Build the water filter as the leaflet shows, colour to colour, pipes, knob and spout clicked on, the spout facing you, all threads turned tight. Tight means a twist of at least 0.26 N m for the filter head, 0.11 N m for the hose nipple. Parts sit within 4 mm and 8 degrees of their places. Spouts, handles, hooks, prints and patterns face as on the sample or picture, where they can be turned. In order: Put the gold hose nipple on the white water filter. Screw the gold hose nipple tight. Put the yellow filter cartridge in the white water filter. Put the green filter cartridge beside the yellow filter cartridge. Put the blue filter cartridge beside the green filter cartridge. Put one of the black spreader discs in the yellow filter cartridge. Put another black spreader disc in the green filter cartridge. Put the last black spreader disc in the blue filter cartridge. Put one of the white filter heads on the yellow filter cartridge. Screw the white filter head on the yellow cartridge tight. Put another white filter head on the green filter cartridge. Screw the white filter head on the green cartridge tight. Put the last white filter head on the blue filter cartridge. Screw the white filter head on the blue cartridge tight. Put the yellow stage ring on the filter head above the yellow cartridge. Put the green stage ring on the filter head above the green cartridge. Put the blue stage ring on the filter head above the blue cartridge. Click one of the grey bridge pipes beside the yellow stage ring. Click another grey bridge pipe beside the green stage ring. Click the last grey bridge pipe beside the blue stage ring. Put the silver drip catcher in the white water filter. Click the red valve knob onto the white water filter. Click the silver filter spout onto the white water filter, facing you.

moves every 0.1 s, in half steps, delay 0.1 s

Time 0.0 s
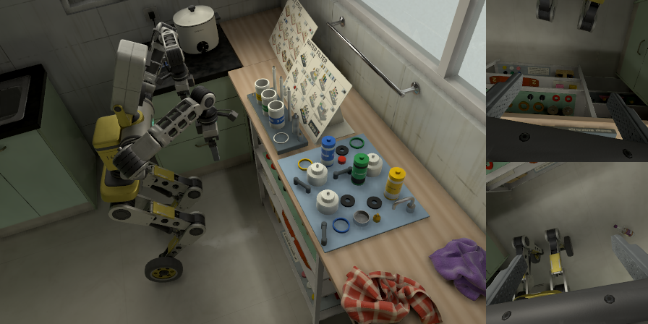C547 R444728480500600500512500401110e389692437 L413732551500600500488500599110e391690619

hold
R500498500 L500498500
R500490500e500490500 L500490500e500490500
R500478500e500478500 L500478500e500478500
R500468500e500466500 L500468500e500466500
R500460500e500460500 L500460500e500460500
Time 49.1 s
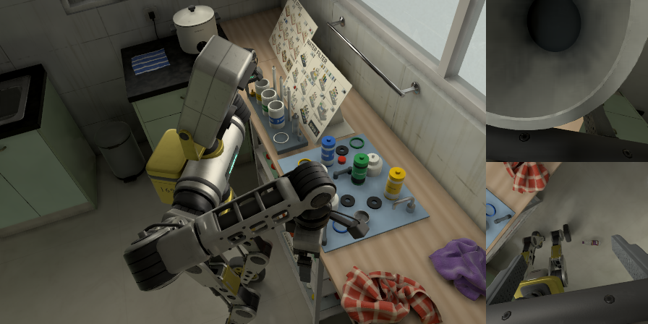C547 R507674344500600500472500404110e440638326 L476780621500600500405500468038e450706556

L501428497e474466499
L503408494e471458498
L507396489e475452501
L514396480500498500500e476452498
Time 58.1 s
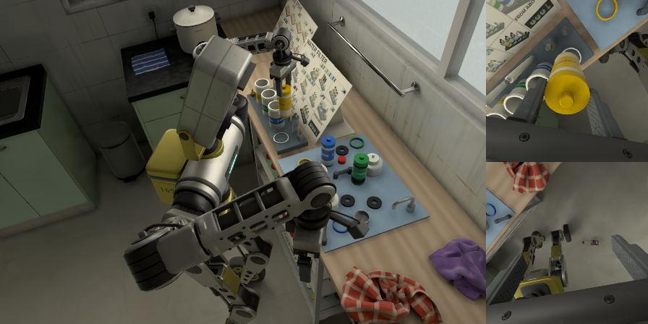C547 R507674344500600500472500404110e440638326 L507722546500600500440500420051e437681552

L458502607
L462504607
L464504606
L467502607
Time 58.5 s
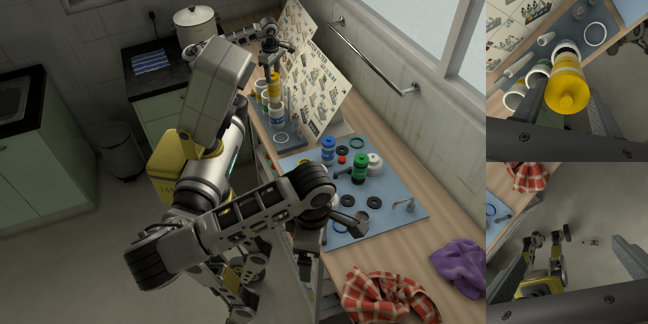C547 R507674344500600500472500404110e440638326 L499722569500600499440500420051e431681550

L468502608e510504506
L470504609e520508511
L474504607
L479504595
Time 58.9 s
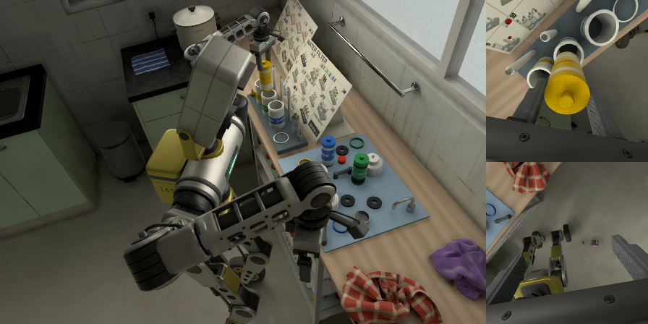C547 R507674344500600500472500404110e440638326 L493722590500600499440500420051e433682551

L483506579
L489506557
L495506535
L499504514
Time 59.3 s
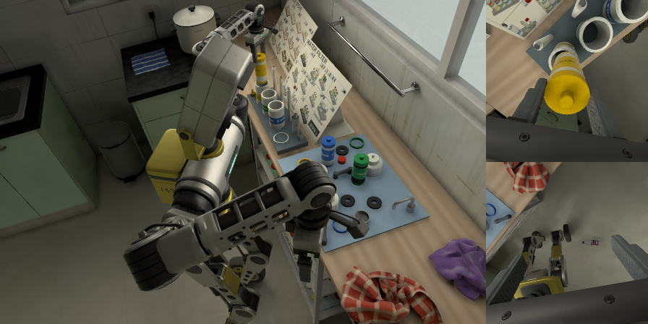C547 R507674344500600500472500404110e440638326 L489724606500600500440500420051e441681554

hold
hold
hold
hold
L503498501
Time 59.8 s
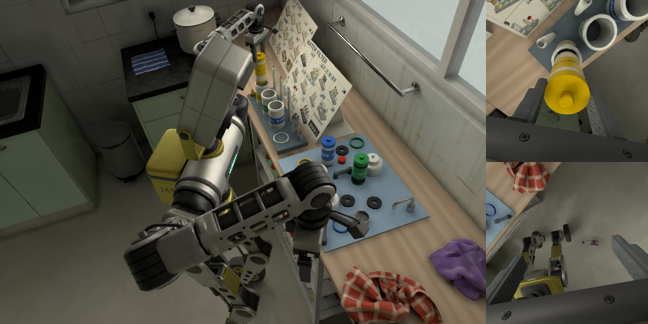C547 R507674344500600500472500404110e440638326 L489724607500600500440500420051e441681554

L504498500
hold
hold
hold
L498508501
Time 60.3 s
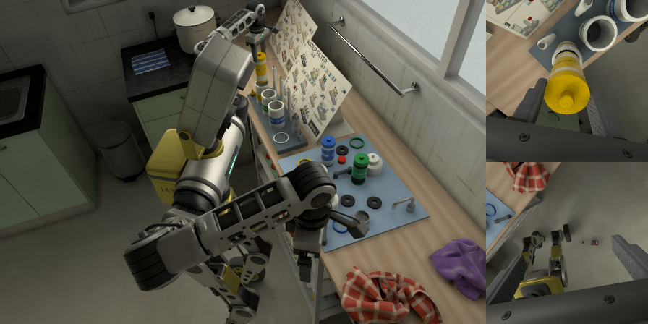C547 R507674344500600500472500404110e440638326 L489724607500600500440500420051e442681554

L498520501
L498534501
L500548500
L500568500e494532501
